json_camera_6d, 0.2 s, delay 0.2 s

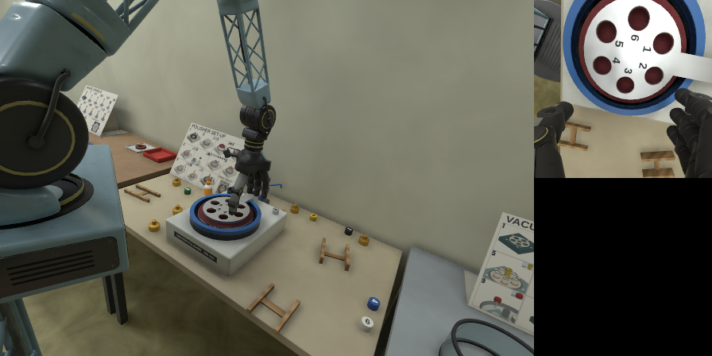R -69 69 883, -15 91 38, 42 -28 86, 138, tips 0 -83 176, 30 80 178, 0 79 179, -30 79 178. Base. Camera 630, 13 -90 -41
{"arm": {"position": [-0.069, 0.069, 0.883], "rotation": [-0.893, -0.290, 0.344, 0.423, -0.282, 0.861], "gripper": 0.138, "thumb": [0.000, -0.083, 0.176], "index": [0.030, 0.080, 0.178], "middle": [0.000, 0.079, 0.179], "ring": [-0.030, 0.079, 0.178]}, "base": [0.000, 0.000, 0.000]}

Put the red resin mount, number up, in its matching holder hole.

{"arm": {"position": [-0.055, 0.023, 0.957], "rotation": [-0.952, -0.258, 0.163, 0.252, -0.367, 0.896], "gripper": 0.112, "thumb": [0.000, -0.072, 0.176], "index": [0.030, 0.063, 0.178], "middle": [0.000, 0.061, 0.178], "ring": [-0.030, 0.062, 0.178]}, "base": [0.000, 0.000, 0.000]}
